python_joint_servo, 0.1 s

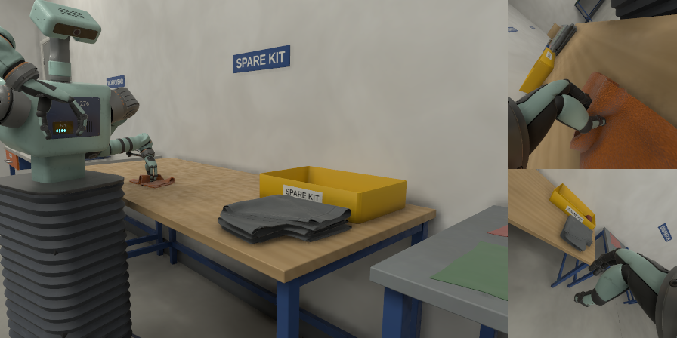R joints -32 131 39 108 155 -41 -23, 462 -253 302, 6 7 -100, 64 76 9, 47, tips 13 10 105, 18 69 105, 4 69 105. L joints -48 0 77 102 133 -123 -52, -107 490 18, 2 0 -100, -97 26 -2, 4, tips 13 -22 104, 18 -38 104, 5 -39 104. Torso joints 250. Base. Camera 1234 -700 349, -53 83 -16, 84 54 0
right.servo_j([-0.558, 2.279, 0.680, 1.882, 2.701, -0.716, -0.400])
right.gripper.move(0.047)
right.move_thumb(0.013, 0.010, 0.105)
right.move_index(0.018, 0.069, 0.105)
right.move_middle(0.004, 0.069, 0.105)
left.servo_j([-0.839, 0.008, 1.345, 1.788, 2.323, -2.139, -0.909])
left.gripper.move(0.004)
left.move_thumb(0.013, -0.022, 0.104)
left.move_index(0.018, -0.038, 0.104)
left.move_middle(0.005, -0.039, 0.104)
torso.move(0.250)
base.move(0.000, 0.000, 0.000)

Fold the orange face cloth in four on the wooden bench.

right.servo_j([-0.557, 2.279, 0.680, 1.882, 2.701, -0.716, -0.399])
right.move_thumb(0.013, 0.009, 0.105)
left.servo_j([-0.843, 0.010, 1.341, 1.788, 2.328, -2.138, -0.905])
left.gripper.move(0.000)
left.move_thumb(0.017, -0.057, 0.088)
left.move_index(0.014, -0.018, 0.091)
left.move_middle(0.004, -0.031, 0.099)
